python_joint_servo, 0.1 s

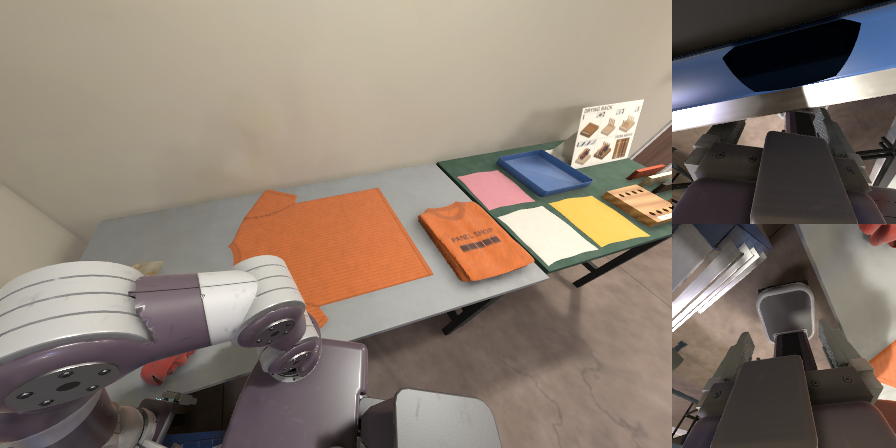R joints -37 1 40 113 0 26 37, 286 -19 868, 0 0 -100, 0 -100 0, 94. L joints 5 -4 37 129 0 19 -5, 282 209 867, 0 0 -100, 0 -100 0, 94. Torso joints 641. Base. Head -83 49. Camera -49 -76 1514, 8 -66 -75, -99 -12 0
right.servo_j([-0.644, 0.016, 0.698, 1.976, 0.000, 0.453, 0.645])
right.gripper.move(0.094)
left.servo_j([0.086, -0.074, 0.644, 2.249, 0.000, 0.324, -0.086])
left.gripper.move(0.094)
torso.move(0.641)
base.move(0.000, 0.000, 0.000)
head.move(-1.451, 0.850)

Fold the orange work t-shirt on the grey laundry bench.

right.servo_j([-0.646, 0.015, 0.698, 1.977, -0.002, 0.452, 0.648])
left.servo_j([0.087, -0.075, 0.644, 2.251, 0.001, 0.323, -0.089])
base.move(-0.017, -0.017, -0.117)
